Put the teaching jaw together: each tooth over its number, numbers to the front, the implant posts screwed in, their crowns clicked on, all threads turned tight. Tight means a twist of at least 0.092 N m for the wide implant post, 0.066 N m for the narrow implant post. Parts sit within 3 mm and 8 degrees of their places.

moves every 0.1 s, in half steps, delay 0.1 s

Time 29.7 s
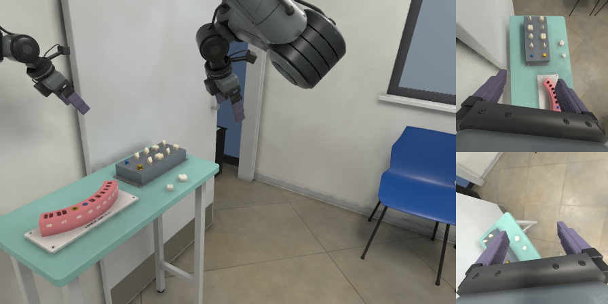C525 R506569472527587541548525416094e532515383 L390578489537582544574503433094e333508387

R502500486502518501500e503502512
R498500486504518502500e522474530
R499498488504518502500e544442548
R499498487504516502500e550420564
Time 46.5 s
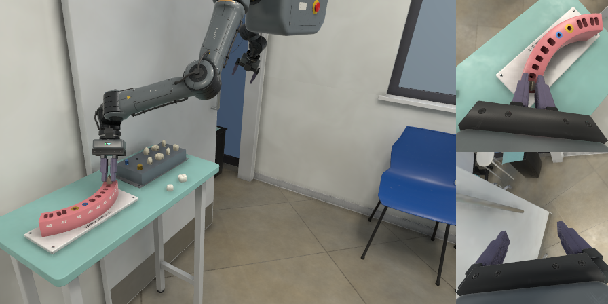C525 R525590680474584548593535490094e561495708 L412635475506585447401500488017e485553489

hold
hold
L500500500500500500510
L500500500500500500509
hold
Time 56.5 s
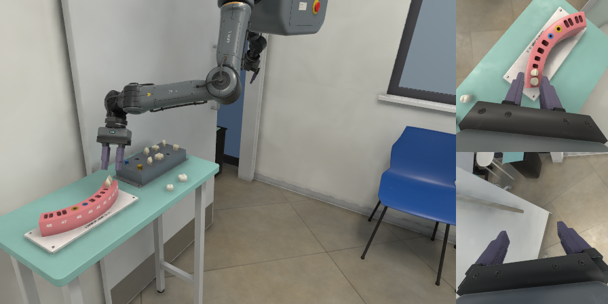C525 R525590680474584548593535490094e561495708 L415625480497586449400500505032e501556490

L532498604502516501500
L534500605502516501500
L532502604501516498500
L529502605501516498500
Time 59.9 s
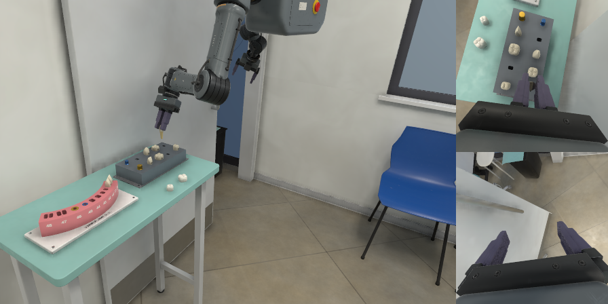C525 R525590680474584548593535490094e561494708 L437617551477586454410499544016e494560499

L471486395500486500500
L469496394498486499500
L467498393498488499500
L469500394500488500500
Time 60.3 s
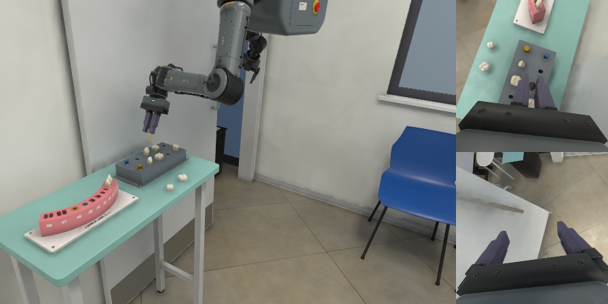C525 R525590680474584548593535490094e561494708 L431615531482586452407500536016e501558493

L470500392499488502500
L469500394499488502500
L469500394500486500500
L471500395500486500500
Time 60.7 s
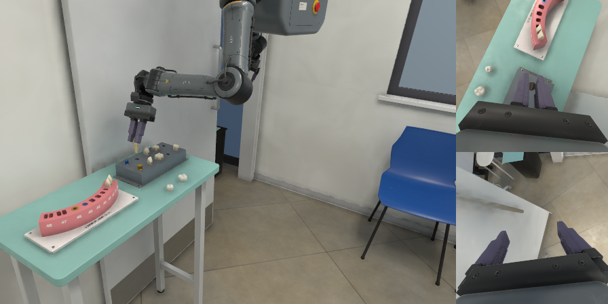C525 R525590680474584548593535490094e561494708 L424615507486586451404500527016e508556489

L469500394497488501500
L469500394497488501500
L468500396497488501500
L471502404499488502500
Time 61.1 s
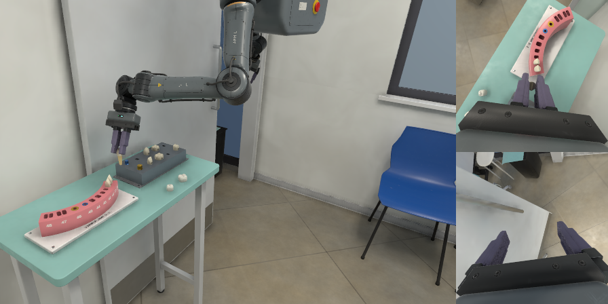C525 R525590680474584548593535490094e561495708 L417615480492586449401500516016e508556490

L473506413499490502500
L482514437498492499500
L489520462
L494514484499498502500
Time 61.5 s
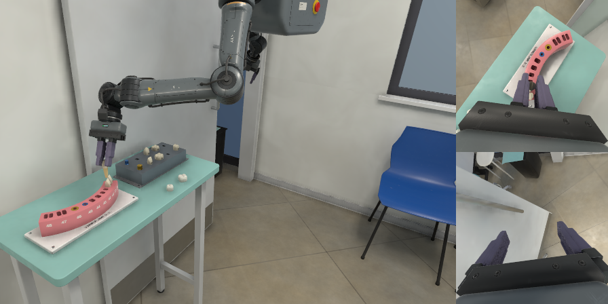C525 R525590680474584548593535490094e561495708 L412617466495585448400500510016e504555488

hold
hold
hold
L500518500
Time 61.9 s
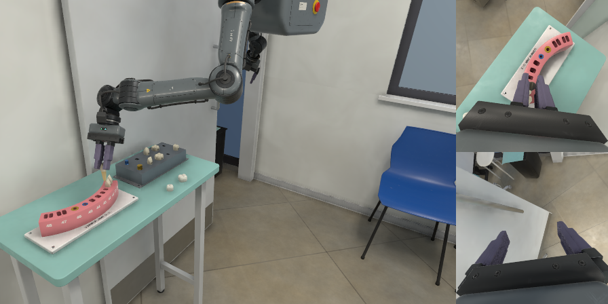C525 R525590680474584548593535490094e561495708 L412619465495585448400500509016e503555487

L500536500
L499538502
L499534502
L498532499
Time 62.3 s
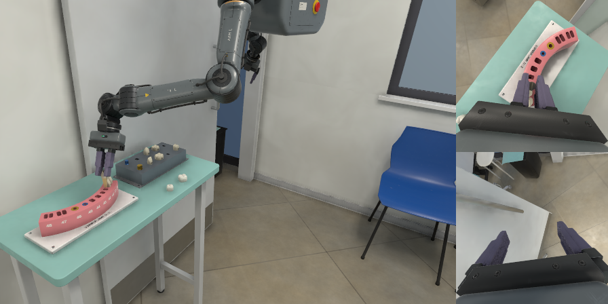C525 R525590680474584548593535490094e561495708 L412626465495585448400500509016e500553486

L500532500
L499530502
L500528500
L500524500
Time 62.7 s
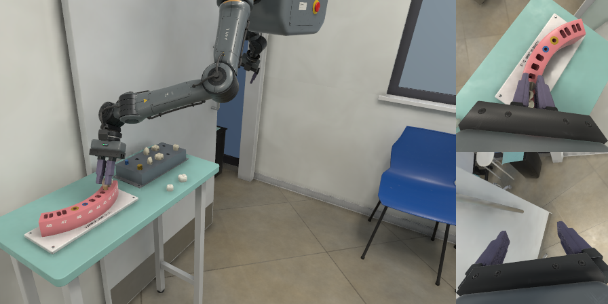C525 R525590680474584548593535490094e561495708 L412633465495585448400500509016e498553486

L502518501
L500510500
hold
hold
L500500500
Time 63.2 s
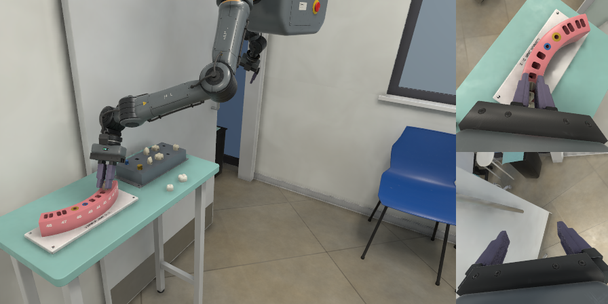C525 R525590680474584548593535490094e561494708 L412635465495585448400500509016e497553486

hold
hold
hold
L500500500500500500510
L500500500500500500509
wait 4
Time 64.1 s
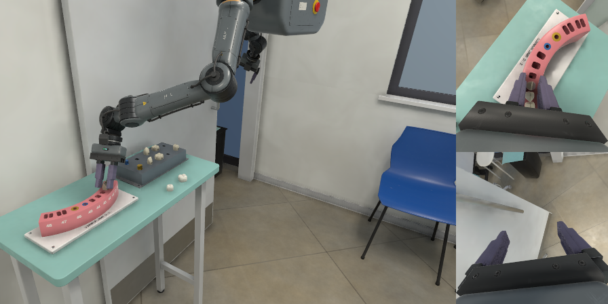C525 R525590680474584548593535490094e561495708 L412635465495585448400500509025e497553486

L500492500
L500474500
L500456504505484509500
L500442515515446529500
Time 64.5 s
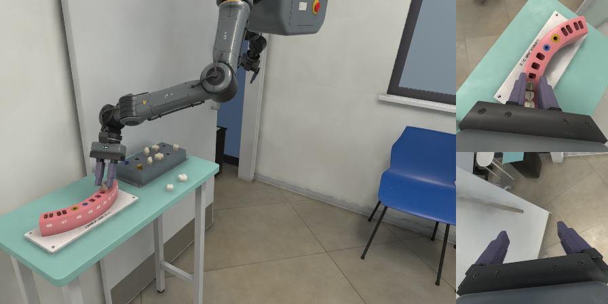C525 R525590680474584548593535490094e561495708 L412633465495585448400500509025e498553486

L502438529523418541500
L505446548524406544500
L503458565523402541500
L503472576525400538500
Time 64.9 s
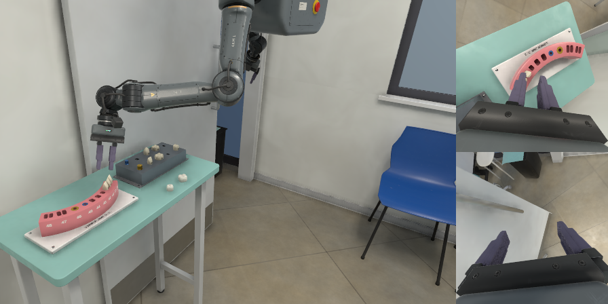C525 R525590680474584548593535490094e560495708 L412619474496592461419474447025e505562502

L501482580525398533500
L503490580523396528500
L502492582522396523500
L504494583522398519500
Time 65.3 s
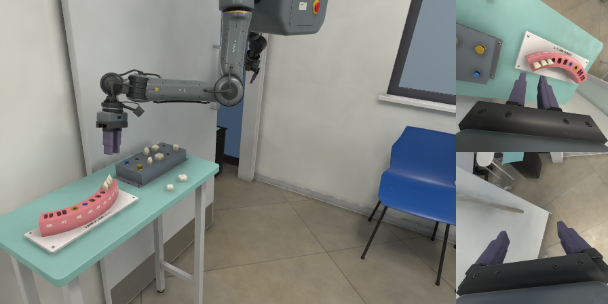C525 R525590681474584548593535490094e560495708 L413615489498597474478474406025e504566511

L504494583521396516500
L502494582521396512500
L503494576521402507500
L502494564518418504500
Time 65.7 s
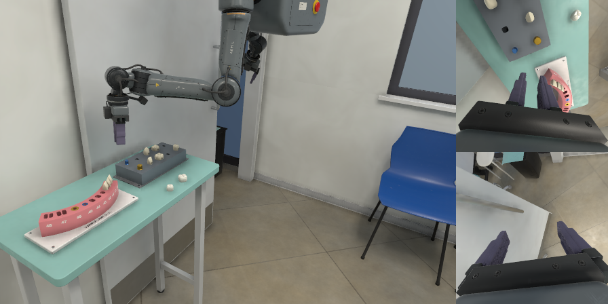C525 R525590680474584548593535490094e560495708 L414614509500600492563494422025e502567520

L504496546513440501500
L501498522507470499500
hold
hold
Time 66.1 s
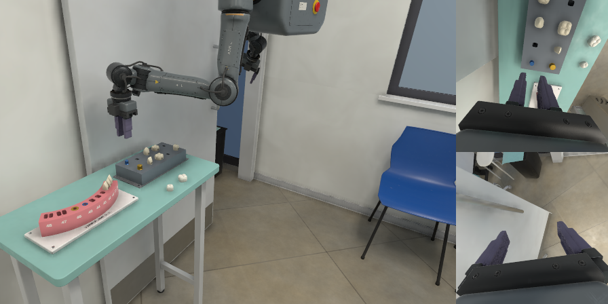C525 R525590680474584548593535490094e561495708 L414613517500600500587500450025e501568522

hold
R500504500 L502504501
R500514500e500514500 L500514500e501514494
R500530500e500532500 L500530500e499532493
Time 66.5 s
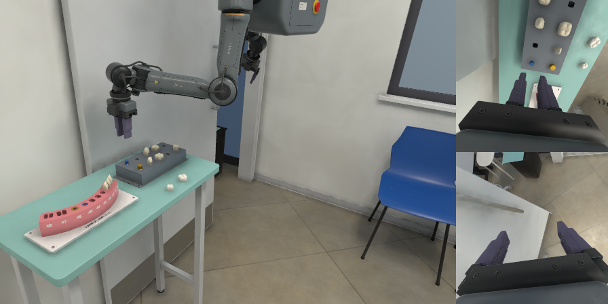C525 R525590680474584548593535490094e561495708 L415613517500600500586500450025e501568522

R501542498e500542500 L501542498e501542498
R500546500e500544500 L501546498e502542501
R499542502e500542500 L500542500e501542498
R500528500e500530500 L500528500e500534496
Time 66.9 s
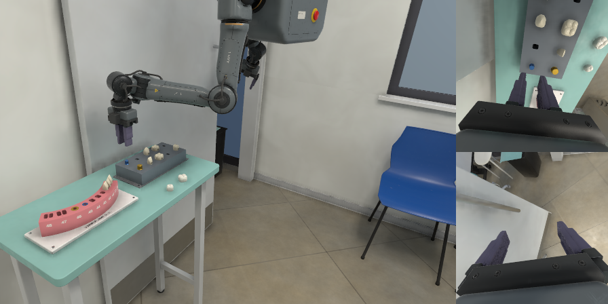C525 R525599680474584548593535490094e561503708 L415622517500600500586500450025e501576522

hold
R500502500
hold
hold
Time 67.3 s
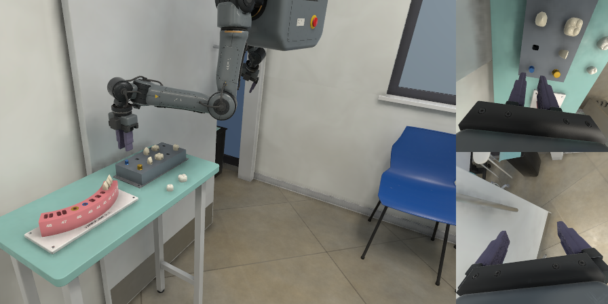C525 R525602680474584548593535490094e561507708 L415625517500600500586500450025e500580521

L500502500
L500508500
L499530502
L499550502499500502500
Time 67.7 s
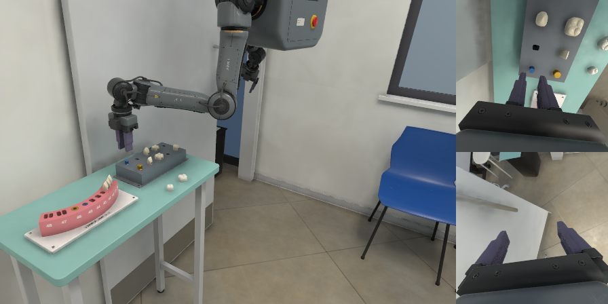C525 R525603680474584548593535490094e561507708 L414627517500600500586500450025e501580523

L501554503
L502548501
L499534497
L500522500
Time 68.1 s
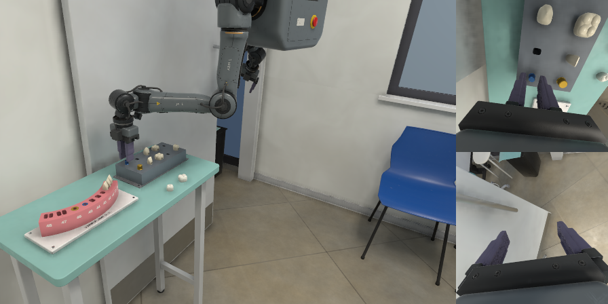C525 R525602680474584548593535490094e560507708 L415637517500600500586500450025e501581529

L500510500
hold
hold
L500500500
L500500500500500500475
